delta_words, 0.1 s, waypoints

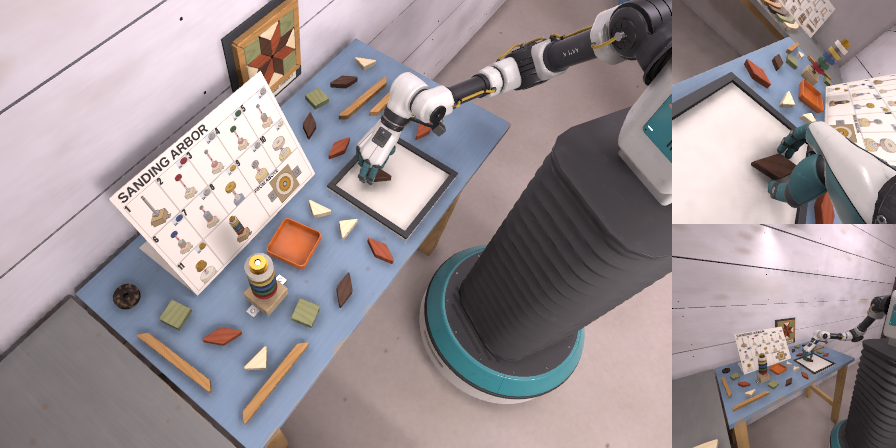R 127 1024 712, -5 100 4, -61 0 -79, 41, tips 15 18 125, 24 75 126, 7 75 125, -10 42 62, -22 39 57. Base. Camera 1051, 2 88 48, 100 -3 0

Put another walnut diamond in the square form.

R up 1 near 1 ccw 1 open 1t500499500i500500500m500500500r500500503l501500503 B500500500
